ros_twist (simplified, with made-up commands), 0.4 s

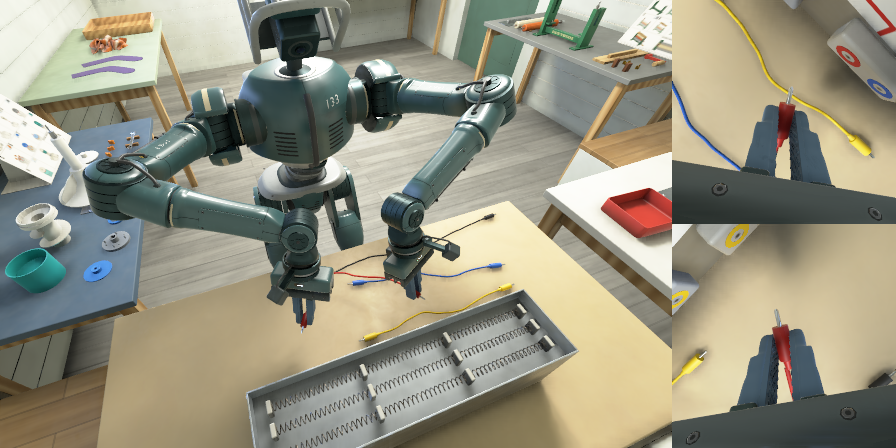R 495 -136 97, 24 -13 -96, -48 -88 0, 12. L 512 104 90, 24 13 -96, 49 -87 0, 11. Base. Camera 814 -159 696, -66 20 -73, 33 94 -3

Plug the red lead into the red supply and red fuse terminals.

right_twist: {linear: {x: 0.022, y: 0.234, z: -0.002}, angular: {x: -0.01, y: -0.01, z: 0.88}}
right_gripper: {position: 0.000}
left_twist: {linear: {x: 0.047, y: 0.147, z: -0.025}, angular: {x: 0.01, y: 0.00, z: -0.86}}
left_gripper: {position: 0.000}
cmd_vel: {linear: {x: 0.000, y: 0.000}, angular: {z: 0.000}}
